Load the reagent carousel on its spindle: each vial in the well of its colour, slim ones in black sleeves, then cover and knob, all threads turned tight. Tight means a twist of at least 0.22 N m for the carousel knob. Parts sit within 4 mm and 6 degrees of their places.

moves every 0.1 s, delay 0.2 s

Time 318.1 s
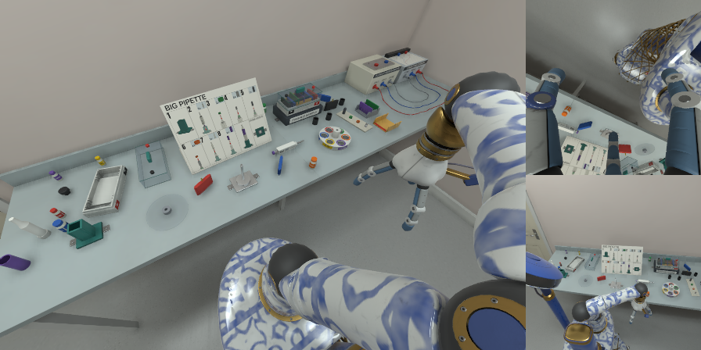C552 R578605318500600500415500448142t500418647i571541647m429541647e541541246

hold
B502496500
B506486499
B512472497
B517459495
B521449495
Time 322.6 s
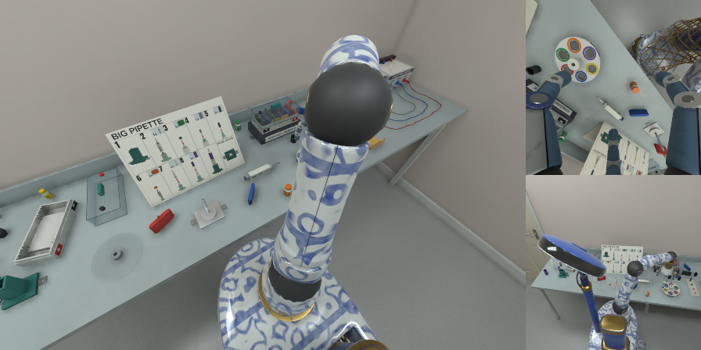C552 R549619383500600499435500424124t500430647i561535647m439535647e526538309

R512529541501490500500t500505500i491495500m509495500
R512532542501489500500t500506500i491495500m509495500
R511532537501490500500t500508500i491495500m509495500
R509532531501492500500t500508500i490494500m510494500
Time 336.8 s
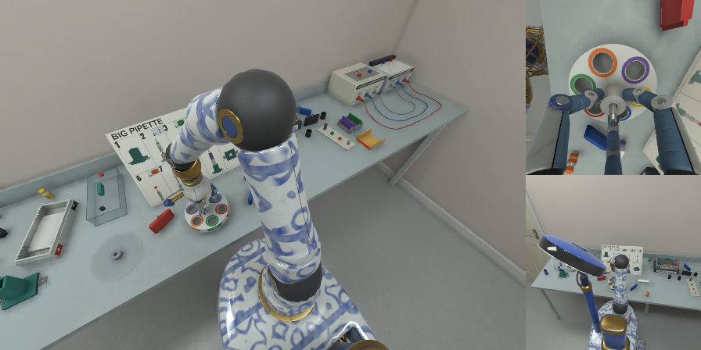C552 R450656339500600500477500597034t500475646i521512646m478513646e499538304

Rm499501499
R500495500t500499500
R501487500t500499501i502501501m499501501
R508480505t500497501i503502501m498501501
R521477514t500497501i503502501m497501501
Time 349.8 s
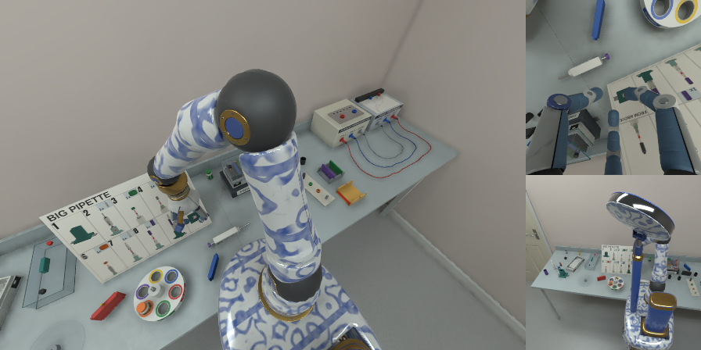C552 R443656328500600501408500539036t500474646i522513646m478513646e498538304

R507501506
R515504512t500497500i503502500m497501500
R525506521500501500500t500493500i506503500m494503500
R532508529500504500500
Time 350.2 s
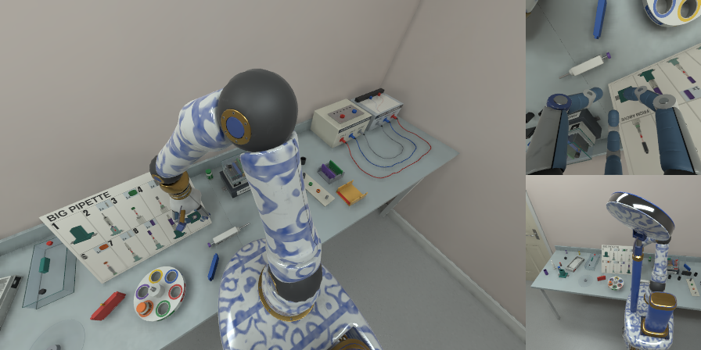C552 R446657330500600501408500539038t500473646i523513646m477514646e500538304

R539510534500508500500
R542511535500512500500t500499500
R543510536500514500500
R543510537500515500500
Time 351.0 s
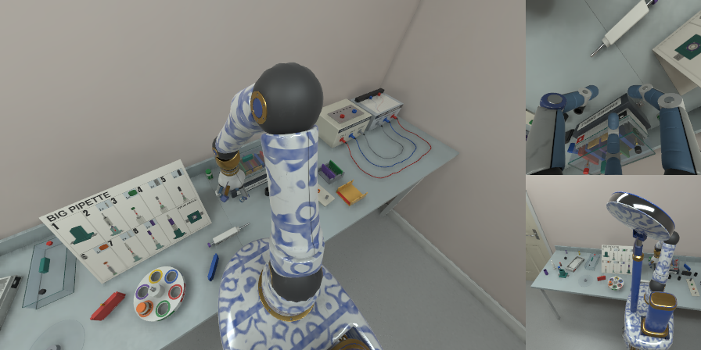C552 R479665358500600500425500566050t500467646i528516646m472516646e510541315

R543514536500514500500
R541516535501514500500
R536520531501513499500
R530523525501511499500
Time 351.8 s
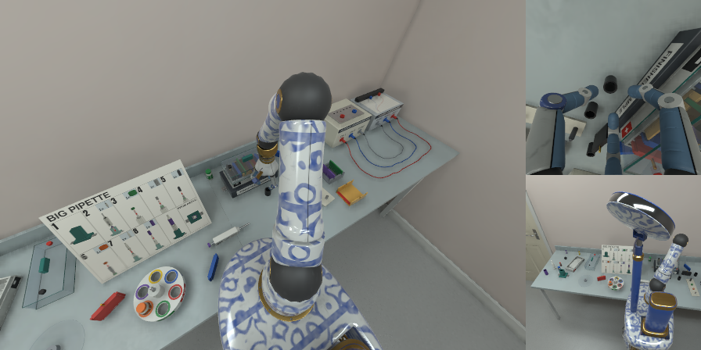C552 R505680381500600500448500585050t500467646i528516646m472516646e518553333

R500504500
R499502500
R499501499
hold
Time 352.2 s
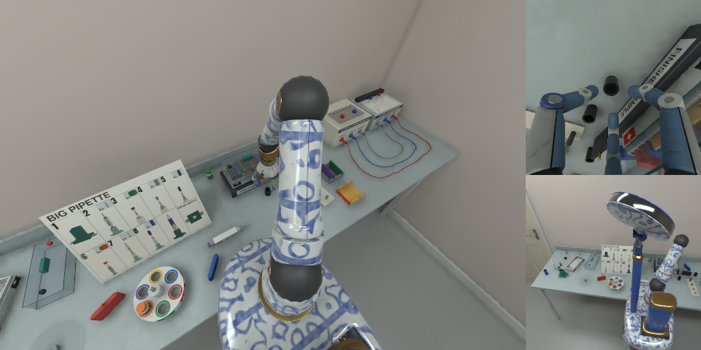C552 R505683381500600500448500585050t500467646i528516646m472516646e519554335

hold
hold
R501505499t500505500i497498500m504498500
R502511499
R502516499t500505500i497498500m504498500
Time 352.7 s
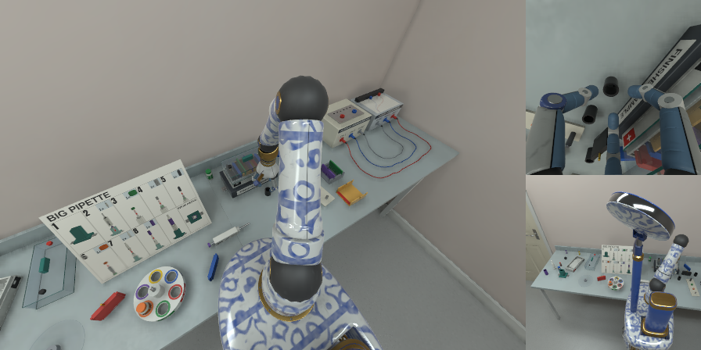C552 R505684381500600500448500585048t500468646i528516646m472516646e518555335

R502518499t500501500
R501516499t500505498i493496498m507496497
R501511499t500503500i497499500m503498500
R500506500t500506501i494497501m503498501
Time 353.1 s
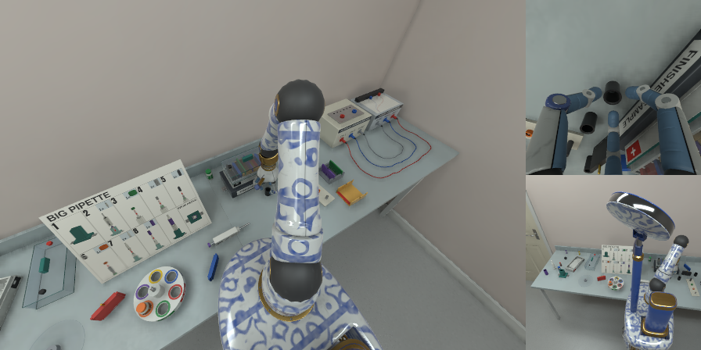C552 R506691380500600499448500585038t500473646i524513646m477513646e518559339

Rt500502501i498499501
R500501500t500504500i497498500m503498500
Rt500504500i496498500m504497500
Rt500505498i495497498m505497498
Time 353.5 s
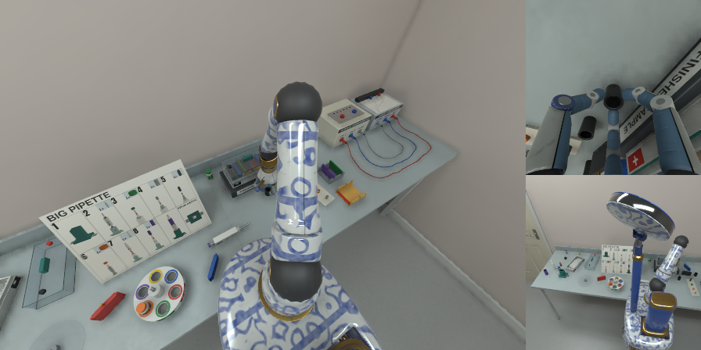C552 R506693380500600500448500585028t500479647i519511646m481511647e518560340

Rt500508496i489494494m511494494
Rt500512494i484491491m516491491
Ri485491492
R500499500i486492493e503500500
R500492500e504495495
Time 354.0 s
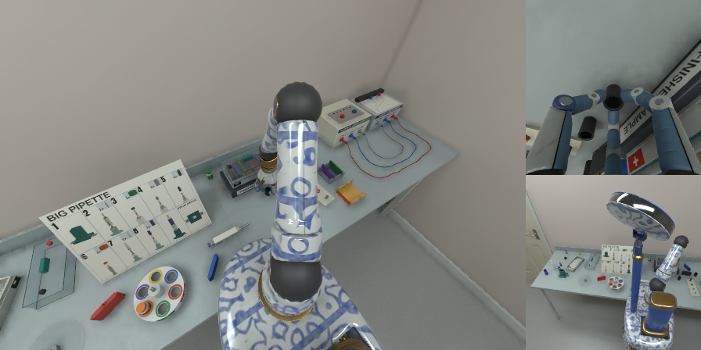C552 R506693380500600500448500585024t500480646i517510645m482510646e518560340

R500482500e504489489
R499468498e504480480
R496458494500498500500e503474473
R489455485500495500500e499471467
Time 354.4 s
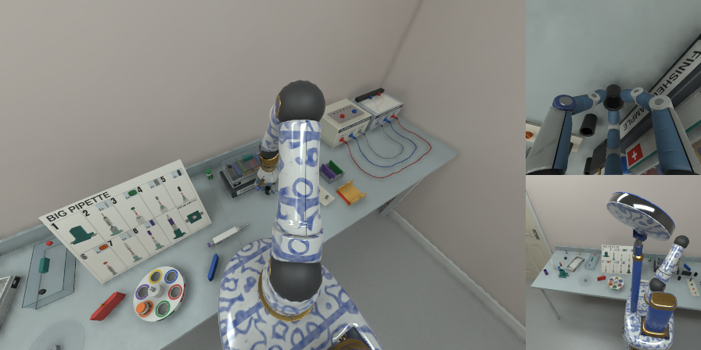C552 R506688380500600500448500585024t500480646i517510645m482511646e519555336

R481459475500493500500e495472464
R474469466500492500500e492476465
R469480459499491500500
R466490456499491500500
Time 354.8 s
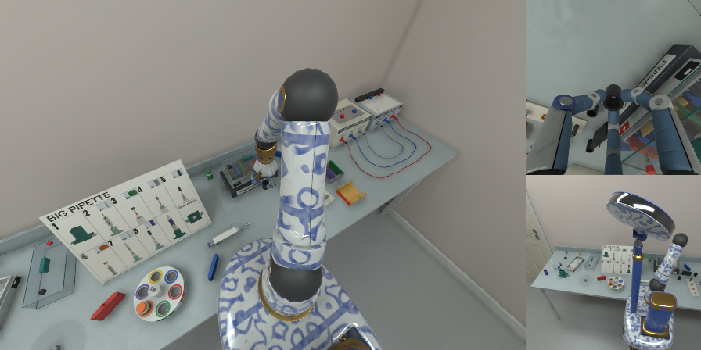C552 R501670373500600501442499581024t500480646i517510645m483511646e518544321

R465496455499491500500
R466499455499492500500m514490493
R466500455499492500500
R465500455499491501500
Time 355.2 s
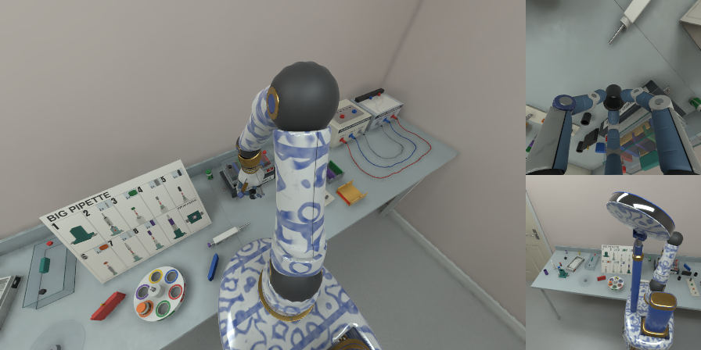C552 R487666355501600501432500573024t500480646i517510645m482511646e512539311

R465500454499491501500
R465500454499491501500
R465501455499491500500
R465501455499491500500
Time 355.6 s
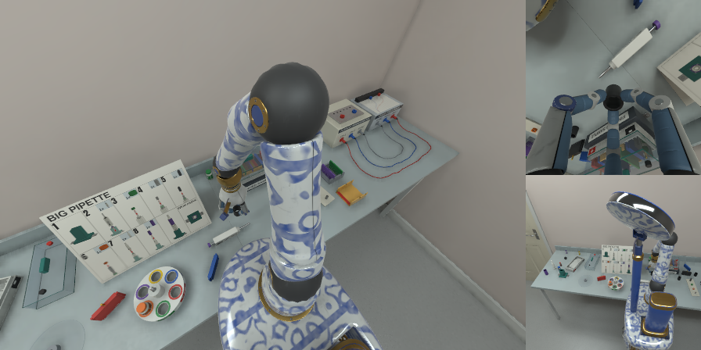C552 R473666336500600501423500564024t500480646i517510645m482510646e506536303

R465500454499492501500
R465500454499492501500
R465500454499491501500
R465501455499491501500
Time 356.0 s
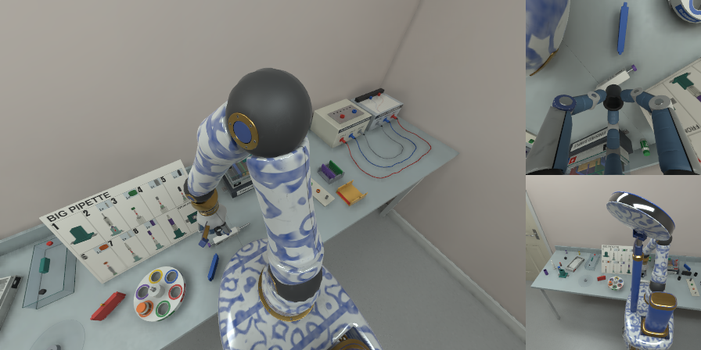C552 R459666317501600501416500555024t500480646i517510645m482510646e500536298

R465501454499491501500
R465500455499491501500
R465501454499491500500
R469502458500493500500
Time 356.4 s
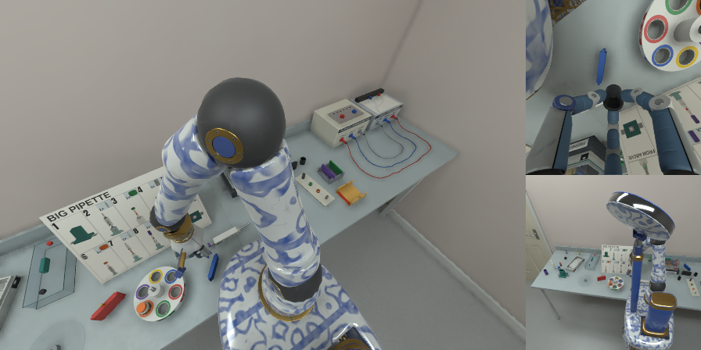C552 R445667298500600500410500543024t500480646i517510645m482510646e491538296

R472503463500495501500
R479504471499497501500
R485506480
R492506489
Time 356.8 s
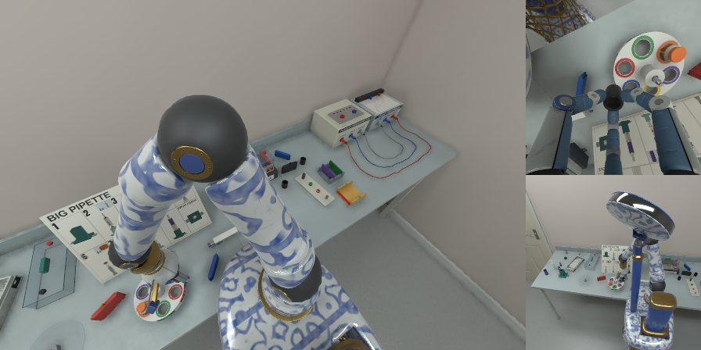C552 R433668282501600501406500535024t500480646i517510645m482510646e481541294

R496505496
R500504500
hold
R500501500
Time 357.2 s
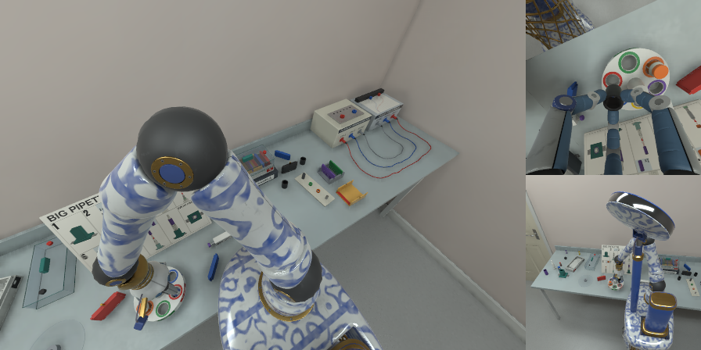C552 R429670278500600500406500534024t500480646i517510645m482510646e477543293

R500500500
hold
hold
R501507500e495504504
R501516499i487491494m515491492
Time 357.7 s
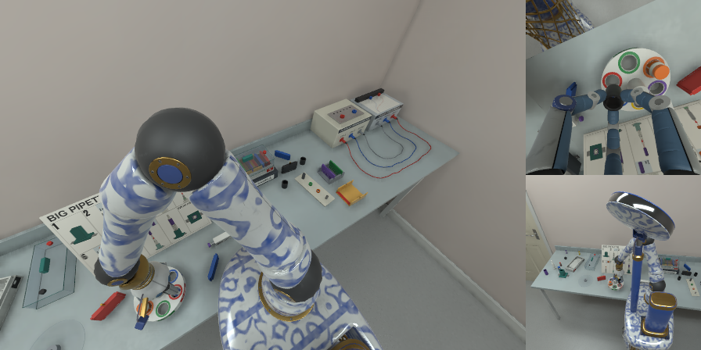C552 R429670278500600500406500534024t500480646i517510645m482510646e477543293

R501522499
R500523499
R500521500
R500519500
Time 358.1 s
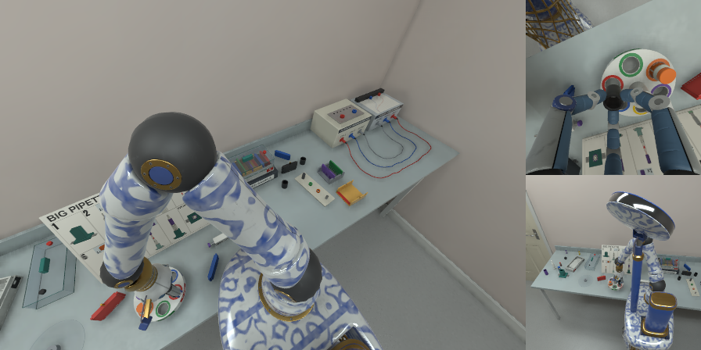C552 R430677278501600500406501534024t500480646i518509646m482510646e471547294

R500516500
R500514499500499501500
R498511499t500514494i490495495m515494493
Ri488494494m514492493
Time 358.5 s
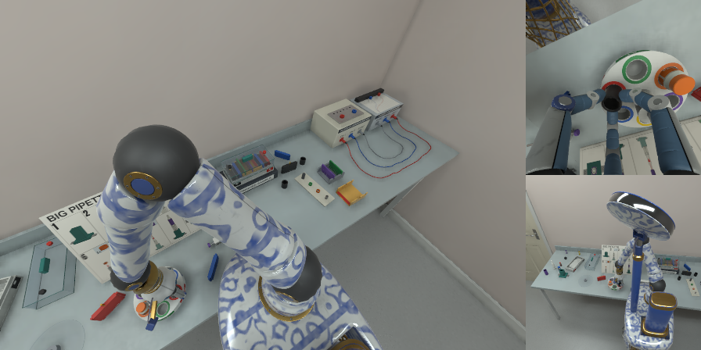C552 R430684277500600500406500534024t500478646i517508645m482509646e465551293

R500499501
hold
hold
hold
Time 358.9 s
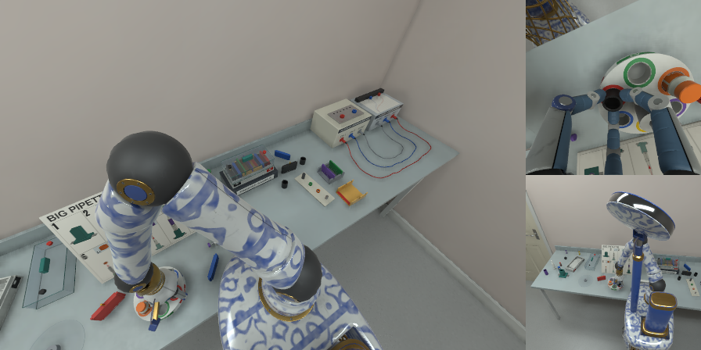C552 R430686277500600500406500533024t500479646i517509646m483510646e465551293

R500499500t500507498i493497497m507495497
R500498500t500499500i499500500m501500500
Ri501500500m499500500
Rt500499500i501501500m499501500
Rt500498499i502501499m499501499
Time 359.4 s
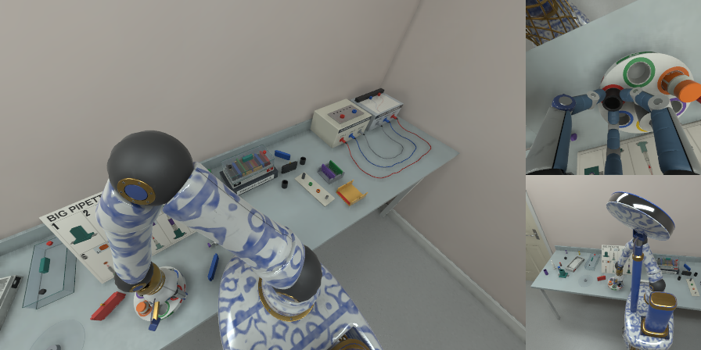C552 R430686277500600500406500533027t500478646i518509646m482511646e465551293

Rt500497500m498501500
R500500500t500494500i505504500m495502500
R500497500i505504501
R500489500t500497500m496502500
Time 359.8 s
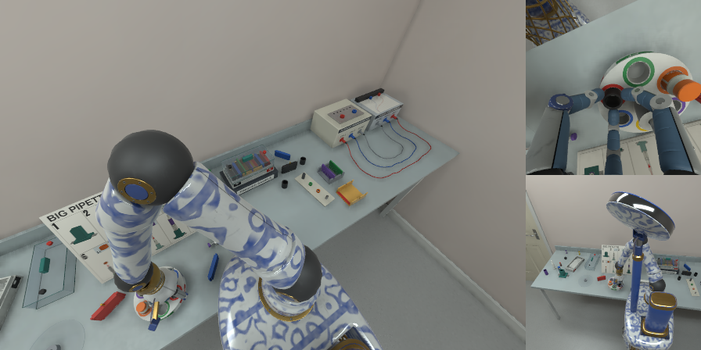C552 R430686277500600500406500533032t500475646i520510646m480512646e465551293

R502479503500501500500t500497500i504503500m496502500
R508470512500502500500t500496500i505503500m495503500
R515468524500503500500
R523478538500505499500
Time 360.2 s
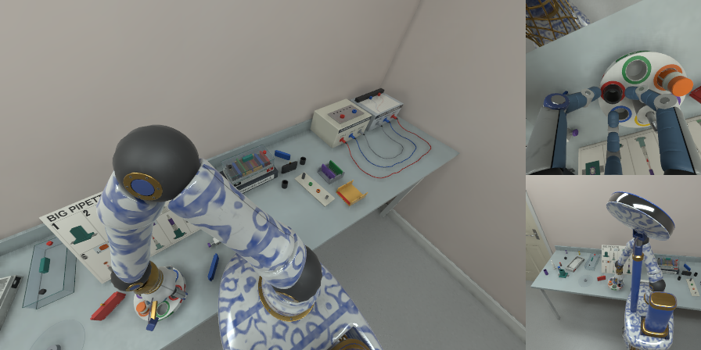C552 R430680278500600500406500534043t500470646i526514646m474515646e473546295

R528490547500507499500
R531498551500508499500
R532500550500508500500
R533500549500509500500
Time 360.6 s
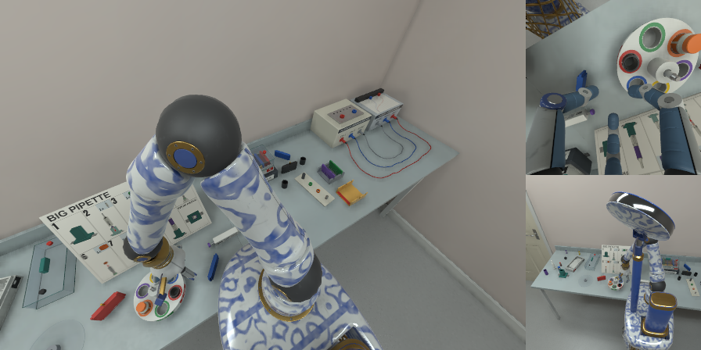C552 R440672294500600500409500542050t500467646i529516646m471517646e486541300

R533500549501509499500
R534499549501509499500
R535499548501508499500
R537500548501508499500
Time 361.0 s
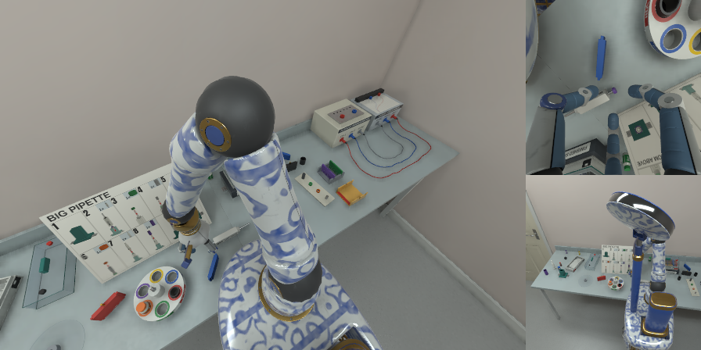C552 R453672315500600500415500553050t500467646i529516646m471517646e495539305

R537500547501508499500e523502516
R538500547500509500500e523503516
R538499546500509500500e521503514
R538499545501508499500e519504514
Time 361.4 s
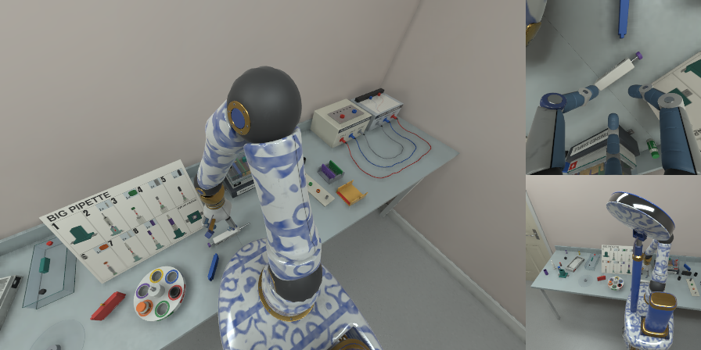C552 R468672334500600500422500562050t500467646i529516646m471517646e505540312

R539500544501508499500
R541500544501509499500
R541499543501509499500
R542499542501509499500
